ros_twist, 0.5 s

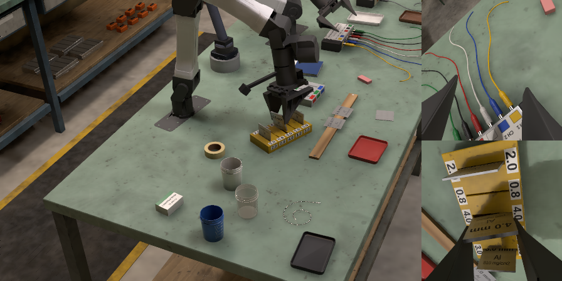R 370 -251 59, 19 -5 -98, -94 28 -20, 49. L 285 299 106, 84 -9 -54, -44 -69 -57, 75. Camera 1141 -1483 1016, -52 63 -58, 80 60 -7

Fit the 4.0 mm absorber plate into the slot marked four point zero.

right_twist: {linear: {x: 0.006, y: 0.005, z: -0.009}, angular: {x: -0.14, y: 0.13, z: -0.04}}
right_gripper: {position: 0.039}
left_twist: {linear: {x: 0.000, y: 0.000, z: 0.000}, angular: {x: 0.00, y: 0.00, z: 0.00}}
left_gripper: {position: 0.075}
